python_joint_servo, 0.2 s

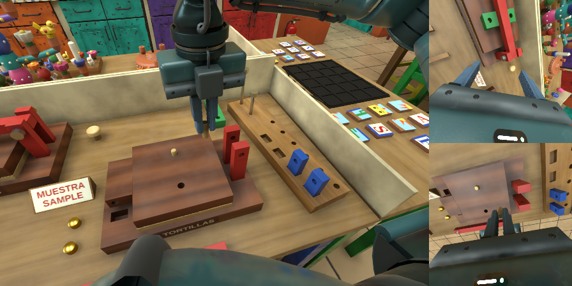R joints 110 31 -85 111 -69 98 81, 367 -81 190, 0 -1 -100, 3 -100 1, 10. L joints 135 66 -111 121 -92 84 -66, 454 299 230, 51 9 -86, 77 -50 40, 86. Torso joints 244. Base. Head -16 46. Camera 107 -23 413, 67 -20 -71, -28 -96 0
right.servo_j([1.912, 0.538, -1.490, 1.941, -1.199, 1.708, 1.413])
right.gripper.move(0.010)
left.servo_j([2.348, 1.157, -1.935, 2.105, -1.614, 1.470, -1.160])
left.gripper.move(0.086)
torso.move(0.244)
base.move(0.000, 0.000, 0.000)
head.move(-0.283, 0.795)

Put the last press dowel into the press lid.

right.servo_j([1.867, 0.423, -1.526, 2.002, -1.253, 1.609, 1.582])
right.gripper.move(0.000)
